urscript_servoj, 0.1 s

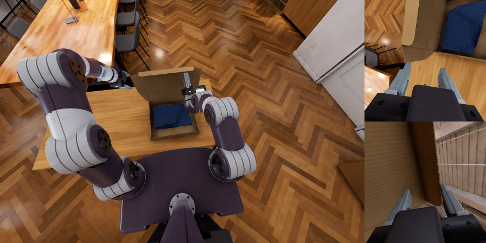R joints -7 69 48 46 2 -102 -93, 642 -123 386, 87 8 49, -49 0 87, 64. L joints 12 20 29 83 46 30 -144, 582 222 452, 48 -26 -84, -87 0 -50, 60. Torso joints 950. Base. Camera 7 -8 1006, 45 -7 -89, -14 -99 0
servoj([-0.1223, 1.2102, 0.8317, 0.7963, 0.0266, -1.7796, -1.6262]) # right
rq_move(81) # right
servoj([0.2169, 0.3572, 0.5131, 1.4400, 0.8090, 0.5182, -2.5157]) # left
rq_move(92) # left
set_torso([0.950])
set_base([0.000, 0.000, 0.0000])

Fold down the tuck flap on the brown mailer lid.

servoj([-0.1243, 1.1080, 0.8829, 0.8872, 0.0288, -1.7464, -1.6263]) # right
